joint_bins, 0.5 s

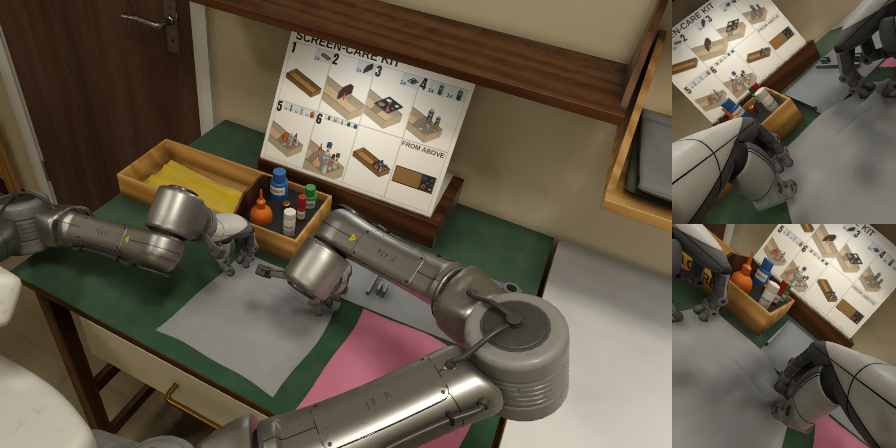R joints 96 72 -94 118 -116 59 -106, 575 -201 16, 1 0 -100, 100 6 1, 14, tips 16 37 133, 26 67 135, 7 67 134, -11 45 65. L joints 64 32 -59 123 38 -98 75, 591 -9 16, 3 -1 -100, -97 23 -3, 17, tips 16 -35 134, 25 -68 135, 7 -68 134, -11 -45 64. Torso joints 500. Base. Camera -63 -428 800, 72 24 -65, 39 -92 9

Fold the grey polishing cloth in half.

128 128 128 128 128 128 128 39 128 127 128 128 128 128 128 129 129 128 128 130 128 128 128 128 129 127 128 50 127 133 130 129 127 129 128 129 129 128 129 134 128 128 128 128
